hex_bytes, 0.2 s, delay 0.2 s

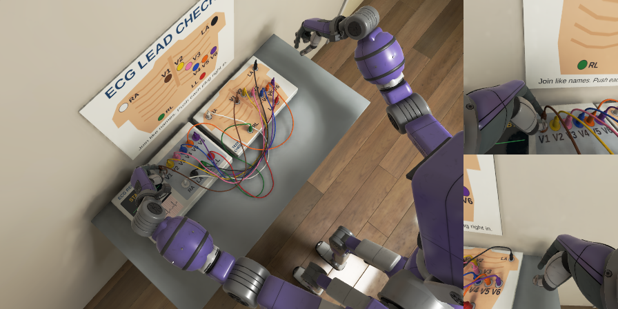R 215 901 633, -32 93 -19, -53 -1 85, 6, tips 15 32 124, 16 62 125, 6 43 74, -10 40 66. L -233 965 242, 33 80 50, 84 -1 -55, 1, tips 13 -35 124, 16 -57 126, 6 -45 63, -10 -43 56. Base. Camera 1054, -1 96 29, 100 1 0

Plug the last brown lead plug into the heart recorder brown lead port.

800800800800800800F238008008008008008008008008008008008007E97F982E7F67EC7F9FFF800800800800800800800800800800800800800800800
